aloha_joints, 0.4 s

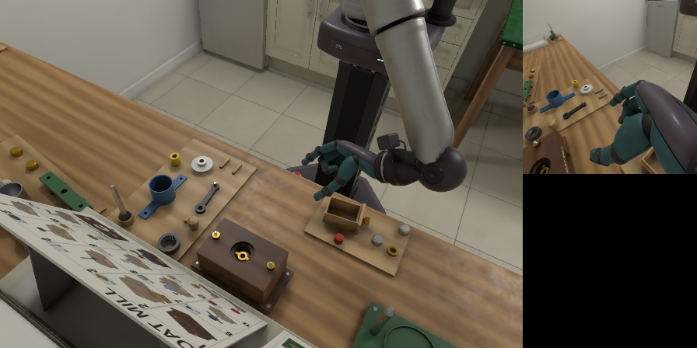R joints -12 67 33 80 114 -102 41, 525 90 185, 48 -57 -67, -74 -67 4, 51, tips 15 1 125, 16 92 126, 6 44 74, -10 40 66, -21 39 59. Torso joints 798. Base. Camera 1005 241 730, -58 -33 -74, -52 85 3
[-0.215, 1.169, 0.578, 1.391, 1.982, -1.783, 0.716, 0.53, 0.015, 0.001, 0.125, 0.016, 0.092, 0.126, 0.006, 0.044, 0.074, -0.010, 0.040, 0.066, -0.021, 0.039, 0.059, 0.798, 0.000, 0.000, 0.000]

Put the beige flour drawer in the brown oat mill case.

[-0.277, 1.364, 0.650, 1.122, 2.292, -1.813, 0.938, 0.54, 0.015, 0.001, 0.124, 0.016, 0.092, 0.126, 0.006, 0.044, 0.074, -0.010, 0.040, 0.067, -0.021, 0.039, 0.060, 0.798, 0.000, 0.000, 0.000]
